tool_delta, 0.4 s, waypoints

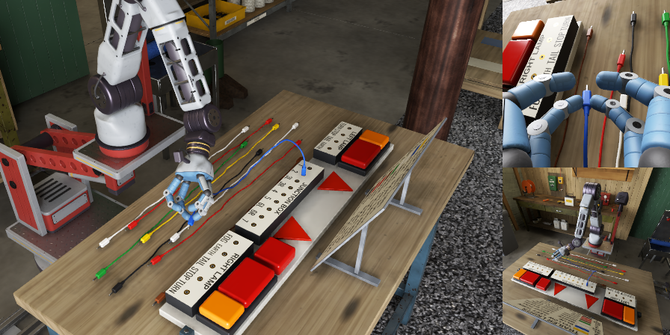R -147 862 970, -11 58 -81, -90 28 32, 20, tips 18 -18 131, 18 18 131, -18 11 144, -18 -11 144. Base. Camera 1807, 1 60 80, 100 -1 0

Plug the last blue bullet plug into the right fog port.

R549468475533450501499t500500500i500500500m500481490r500519490 B500500500
